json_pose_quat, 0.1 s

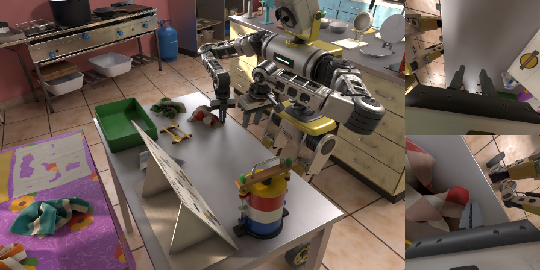R 275 -187 13, 0 0 -100, -93 37 0, 3. L 362 153 205, 0 -26 -97, 100 -1 1, 35. Base. Camera 904 879 757, -36 -75 -56, -89 46 -4
{"right": {"position": [0.275, -0.187, 0.013], "rotation": [0.001, 0.562, -0.827, 0.001], "gripper": 0.003}, "left": {"position": [0.362, 0.153, 0.205], "rotation": [0.093, 0.705, 0.698, -0.090], "gripper": 0.035}, "base": [0.000, 0.000, 0.000]}

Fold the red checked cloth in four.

{"right": {"position": [0.274, -0.187, 0.010], "rotation": [0.000, 0.562, -0.827, 0.000], "gripper": 0.001}, "left": {"position": [0.363, 0.153, 0.205]}}
